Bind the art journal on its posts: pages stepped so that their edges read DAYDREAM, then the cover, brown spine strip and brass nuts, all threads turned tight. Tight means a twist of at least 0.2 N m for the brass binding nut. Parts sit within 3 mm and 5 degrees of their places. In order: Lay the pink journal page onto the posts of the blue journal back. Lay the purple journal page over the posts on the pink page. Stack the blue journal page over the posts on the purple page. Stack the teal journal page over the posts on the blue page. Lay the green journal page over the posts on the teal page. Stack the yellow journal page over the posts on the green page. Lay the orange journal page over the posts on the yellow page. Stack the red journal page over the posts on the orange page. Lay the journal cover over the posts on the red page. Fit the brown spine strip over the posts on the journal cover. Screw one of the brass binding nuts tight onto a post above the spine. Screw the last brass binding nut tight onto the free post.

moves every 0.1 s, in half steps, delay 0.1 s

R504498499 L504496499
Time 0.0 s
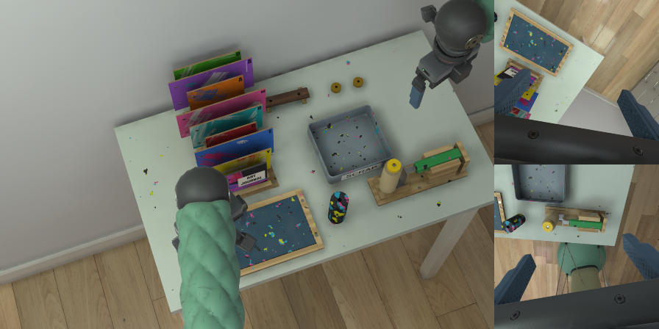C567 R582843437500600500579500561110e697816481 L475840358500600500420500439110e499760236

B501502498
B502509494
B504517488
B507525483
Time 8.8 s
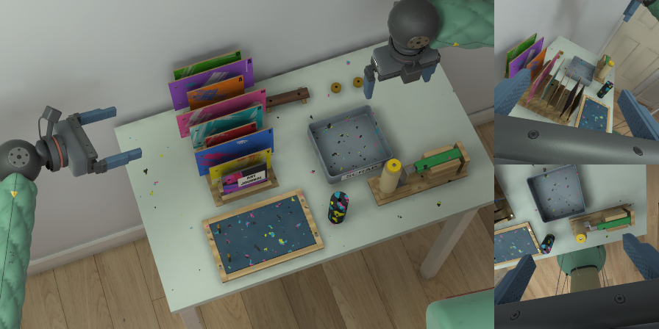C567 R562843438500600500595500530110e686816441 L432845416585534541548485414110e390840266

L508512497503514521500e495496534
L506510497504514519500e497492534
Re492502503 L505510497502512516500e498492532
L502508498502512516500e498496528
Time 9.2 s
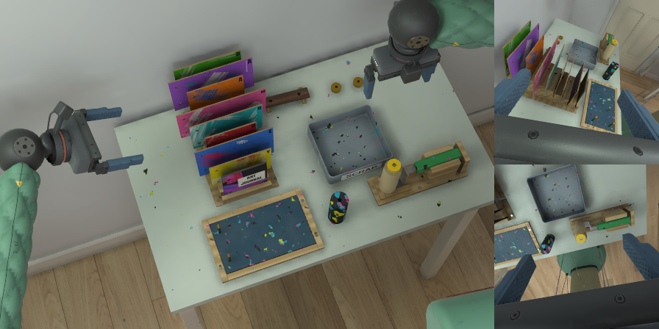C567 R562843438500600500595500530110e686816441 L433848415583544534541493409110e390838270

L502506498502510514500e500494528
L502504498502508512500
L503502496503508510500
L503502496501506508500
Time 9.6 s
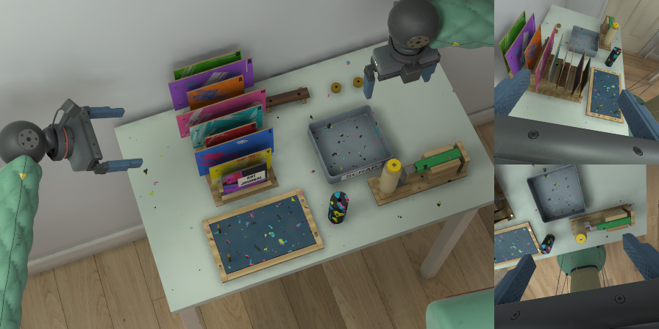C567 R562843438500600500595500530110e686816441 L432850415581552529535498406110e390836273

L502500498501504506500
L502500498501504504500
hold
L502498498500500502500
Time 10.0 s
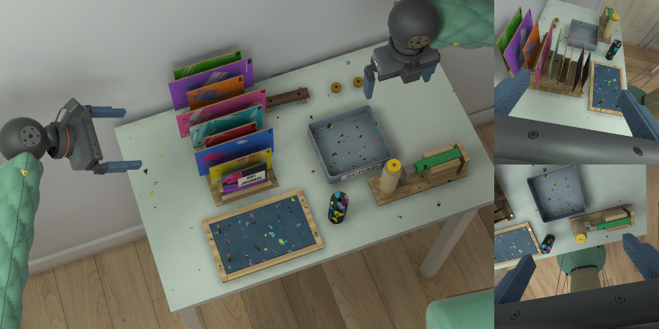C567 R562843438500600500595500530110e686816441 L432851415580554527532500405110e390836274

L502496498
hold
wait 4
L505494497
L506492497
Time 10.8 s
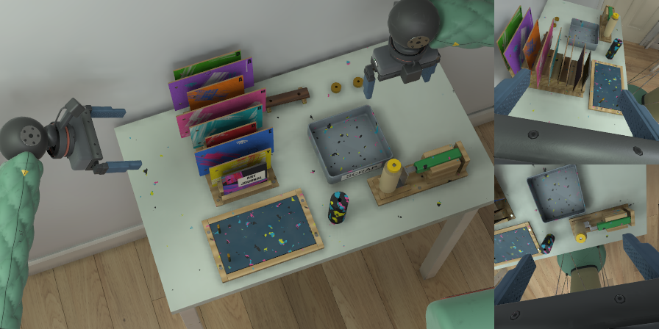C567 R562843438500600500595500530110e686816441 L432851415579554527532500405110e390836274

hold
hold
hold
L507532519505500491460
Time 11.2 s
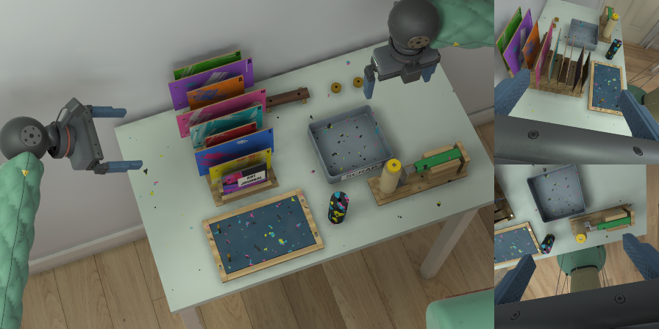C567 R562843438500600500595500530110e686816441 L433850415579554527532500405110e390836274

L515566538509500479460
L516580545511502475460e499530548
L516578547511502475500e501532555
L516578545511500475500e502538557
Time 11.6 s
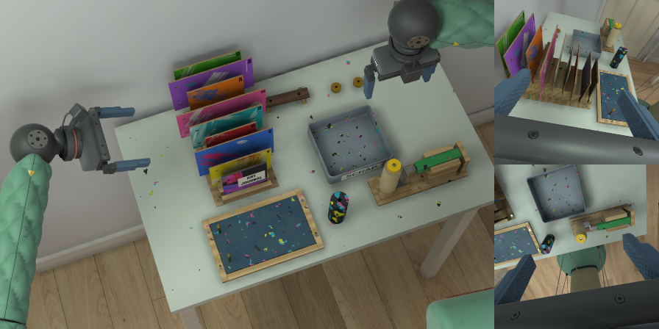C567 R562843438500600500595500530110e686816441 L435866424588538530531502405110e390842281

Re491512505 L516576543511498475500e504542557
L516574543513498476500e505546563
L516574545513500478460
L516576545511500477460
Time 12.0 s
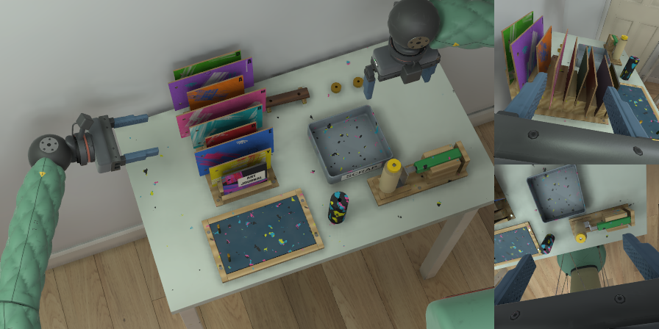C567 R563843438500600500595500530110e685817441 L438883434593518532532504405053e391851291

L516576543511500475463
L525562540509500479500
L536544535506500485500
L545522526505500493500e514528546
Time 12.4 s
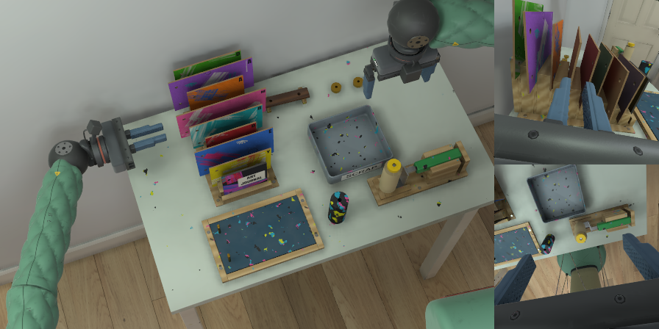C567 R562843438500600500595500530110e685816441 L443898443595501533532505406016e394863302

L550506519
L548494517
L546498514
L527498508
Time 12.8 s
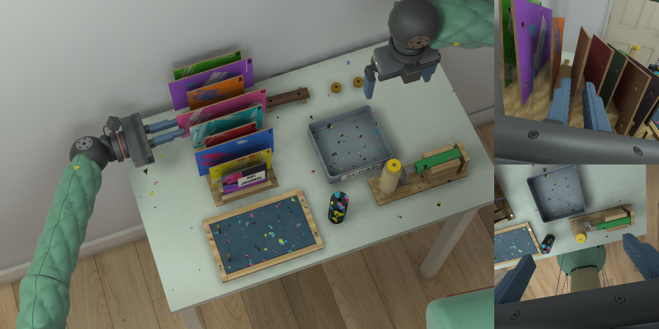C567 R563843438500600500595500530110e685816441 L453899447595500533533506406016e395865307

L510496501
hold
hold
L504496499500500500484
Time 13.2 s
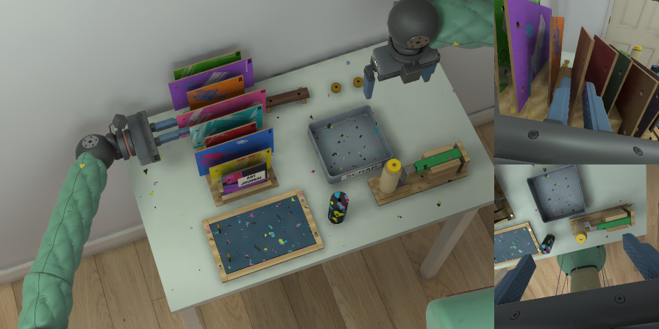C567 R562843438500600500595500530110e685816441 L454899448595500533533506406016e395865307

hold
hold
hold
L500490498
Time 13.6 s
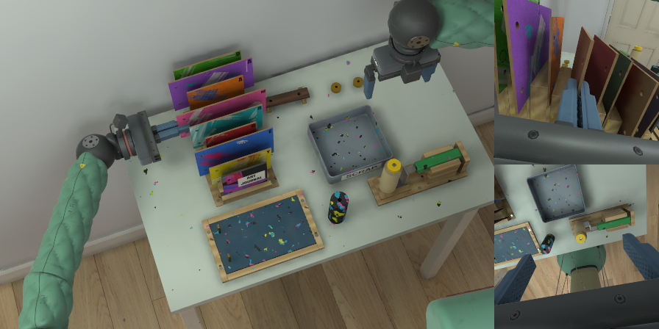C567 R563843438500600500595500530110e685816441 L455899448595500533533506406002e395865307

L502464498
L502432498e497478506
L502408498e495468503
L504398499e496468501
